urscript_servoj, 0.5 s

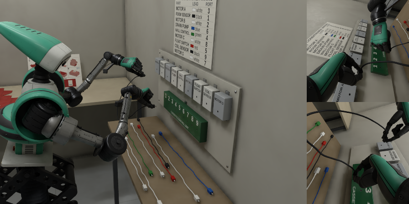R joints 64 6 -53 95 26 -60 -20, 590 142 978, 68 3 -73, 22 95 24, 2, tips 16 35 124, 17 58 125, 6 45 63, -10 43 56, -22 42 51. L joints 43 46 6 106 86 -69 -60, 582 291 1112, 74 -14 -66, -23 87 -44, 1, tips 15 -36 124, 16 -60 125, 7 -45 63, -10 -43 56, -22 -42 51. Torso joints 206. Base. Camera 143 -1232 1522, 30 89 -34, 95 -32 1
servoj([1.1144, 0.1093, -0.9289, 1.6606, 0.4472, -1.0520, -0.3479]) # right
rq_move(250) # right
set_thumb([0.016, 0.035, 0.124]) # right
set_index([0.017, 0.058, 0.125]) # right
set_middle([0.006, 0.045, 0.063]) # right
set_ring([-0.010, 0.043, 0.056]) # right
set_little([-0.022, 0.042, 0.051]) # right
servoj([0.7540, 0.8072, 0.1127, 1.8470, 1.4940, -1.2086, -1.0512]) # left
rq_move(252) # left
set_thumb([0.015, -0.036, 0.124]) # left
set_index([0.016, -0.060, 0.125]) # left
set_middle([0.007, -0.045, 0.063]) # left
set_ring([-0.010, -0.043, 0.056]) # left
set_little([-0.022, -0.042, 0.051]) # left
set_torso([0.206])
set_base([0.000, 0.000, 0.0000])

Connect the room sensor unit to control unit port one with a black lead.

servoj([1.2351, -0.0224, -0.9458, 1.2537, 0.7500, -0.7168, -0.7010]) # right
rq_move(255) # right
set_thumb([0.020, 0.063, 0.112]) # right
set_index([0.021, 0.032, 0.112]) # right
set_ring([-0.010, 0.042, 0.056]) # right
set_little([-0.022, 0.042, 0.050]) # right
servoj([1.0854, 0.6649, -0.0606, 1.3987, 1.6478, -1.3225, -1.3779]) # left
rq_move(255) # left
set_thumb([0.019, -0.063, 0.112]) # left
set_index([0.021, -0.034, 0.113]) # left
